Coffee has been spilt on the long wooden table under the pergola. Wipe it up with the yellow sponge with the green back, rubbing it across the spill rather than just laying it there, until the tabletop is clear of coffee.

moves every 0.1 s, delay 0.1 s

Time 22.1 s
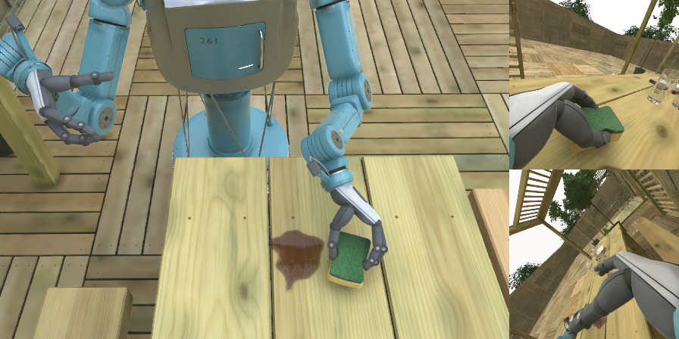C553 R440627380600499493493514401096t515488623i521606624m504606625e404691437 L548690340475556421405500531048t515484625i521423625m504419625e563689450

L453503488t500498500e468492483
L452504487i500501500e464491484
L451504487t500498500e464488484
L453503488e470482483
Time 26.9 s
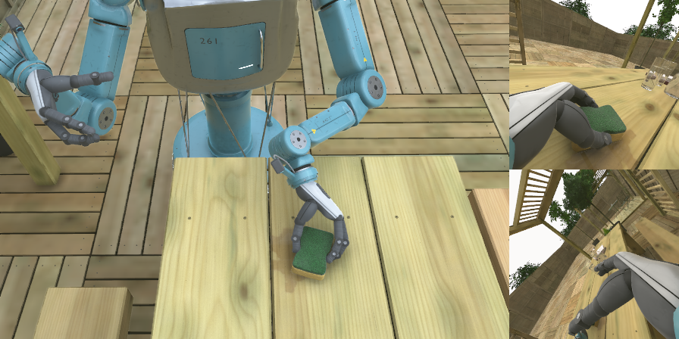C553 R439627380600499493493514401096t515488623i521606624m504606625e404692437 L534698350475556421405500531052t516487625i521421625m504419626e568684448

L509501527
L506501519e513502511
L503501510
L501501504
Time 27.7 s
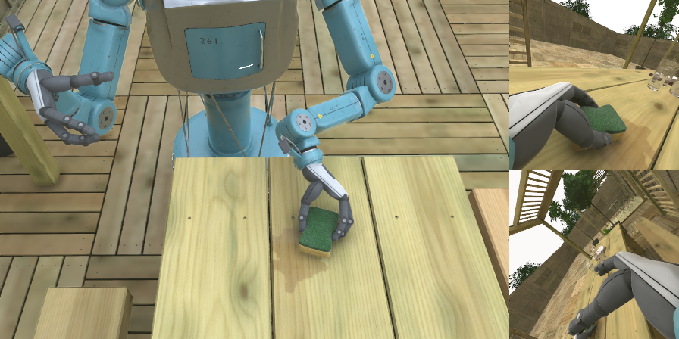C553 R439627380600499493493514401096t515488623i521606624m504606625e404691437 L538698360475557422405500531052t516487625i521421625m504419626e576687455

L513483488
L519480480
L527485472
L531495469e508485492
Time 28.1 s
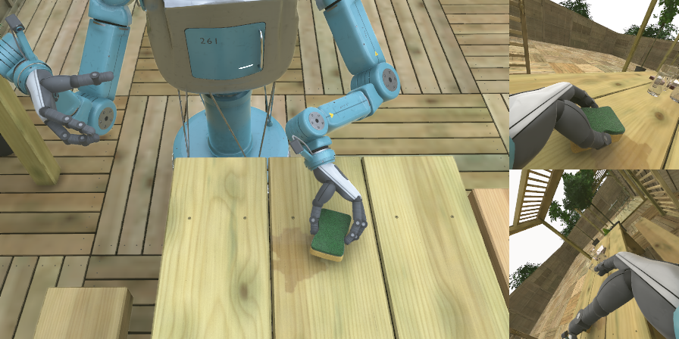C553 R439627380600499493493514401096t515488623i521606624m504606625e404691437 L544691354475557422405500531052t515487625i521421625m504419626e578684453

L528507473e506490495
L521514480e503496498
L512516488
L506513494
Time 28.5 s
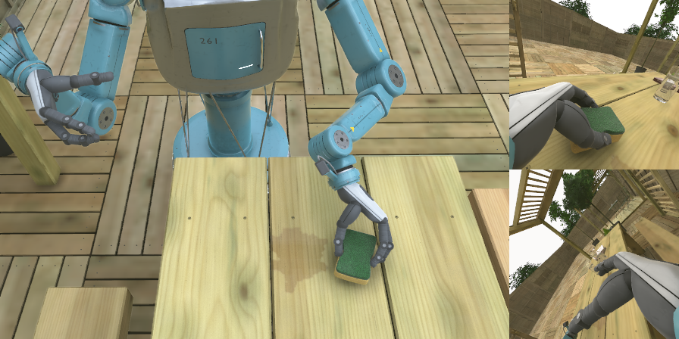C553 R439628380600499493493514401096t515488623i521606624m504606625e404692437 L555695343475557422405500531052t515487625i521421625m504419626e580680450

L502508498
hold
hold
hold
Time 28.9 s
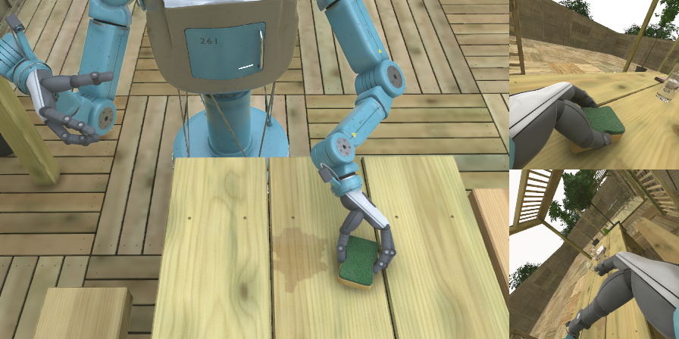C553 R439627380600499493493514401096t515488623i521606624m504606625e404691437 L556697342475556421405500531052t515487625i521421625m504419626e579680450

Lt500499500i500499501m500499500
Lt500510501i500489502m500489501
Lt500521499i500480500m500479500
Lt500523498i500478498m500478499
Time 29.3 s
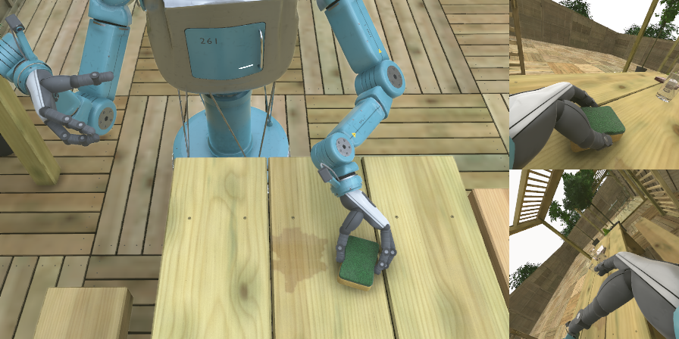C553 R439627380600499493493514401096t515488623i521606624m504606625e404692437 L556697342475556421405500531064t515492626i521414627m504413626e579680450

hold
Li500492498m500493499
hold
hold
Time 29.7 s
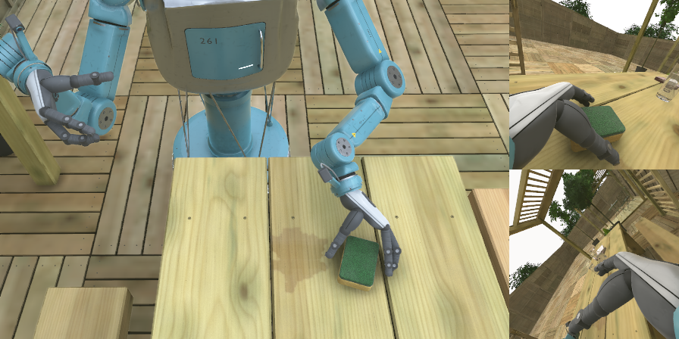C553 R439627380600499493493514401096t515488623i521606624m504606625e404692437 L556697342475557421405500531096t515512623i521395624m504394625e579680450

hold
hold
L500496501
L501490502
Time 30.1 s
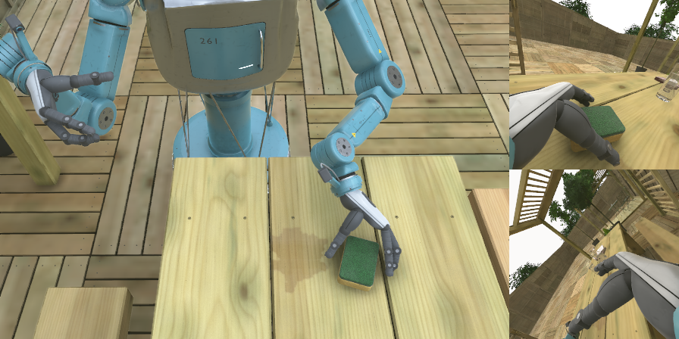C553 R439627380600499493493514401096t515488623i521606624m504606625e404692437 L556697343475557422405500531096t515512623i522395624m504394625e579680450

L502480506
L503470510
L505462515e516488502
L507459520e519486504
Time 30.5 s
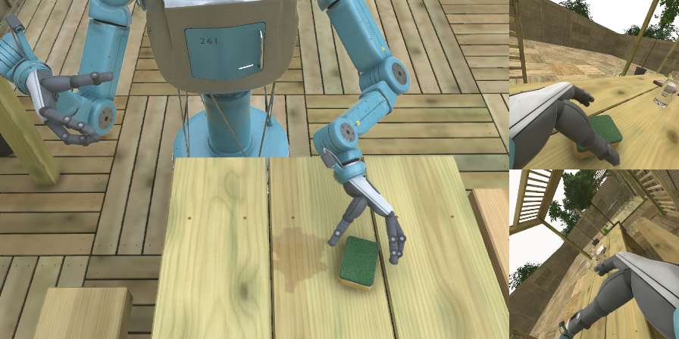C553 R439627380600499493493514401096t515488623i521606624m504606625e404692437 L557687346475556421405500531096t515512623i522395624m504394625e582679451

L506465520e516489504
L505475514e510492503
L503487507
L501495503
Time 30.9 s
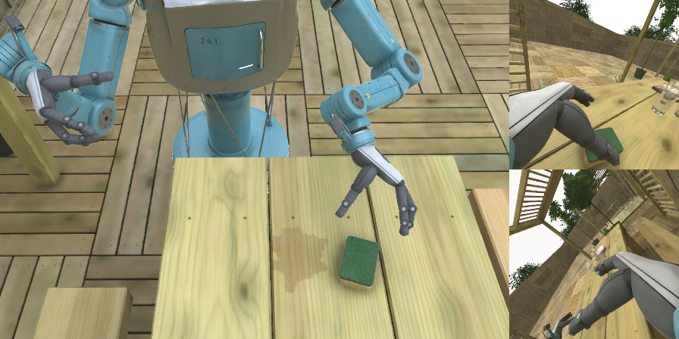C553 R439627380600499493493514401096t515488623i521606624m504606625e404692437 L559674353475556421405500531096t515512623i522395624m504394625e588674452

hold
hold
hold
hold
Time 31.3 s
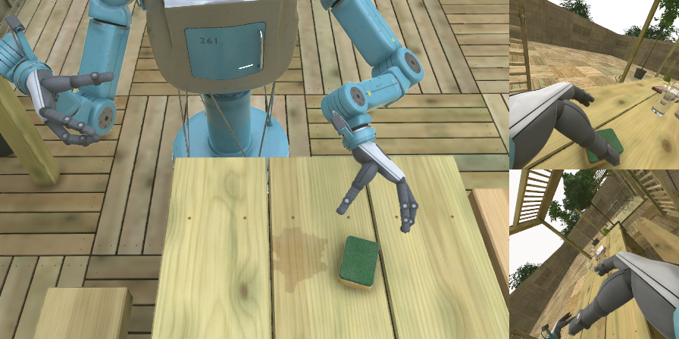C553 R439627380600499493493514401096t515488623i521606624m504606625e404691437 L559674353475557421405500531096t515512623i522395624m504394625e589673452

hold
hold
hold
hold
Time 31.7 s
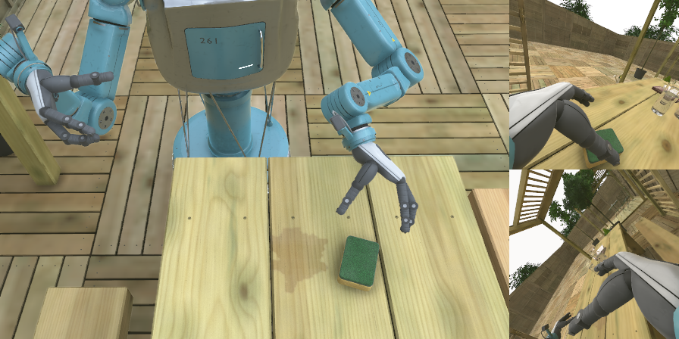C553 R439627380600499493493514401096t515488623i521606624m504606625e404691437 L559674353475556421405500531096t515512623i522395624m504394625e589673452

hold
hold
hold
hold
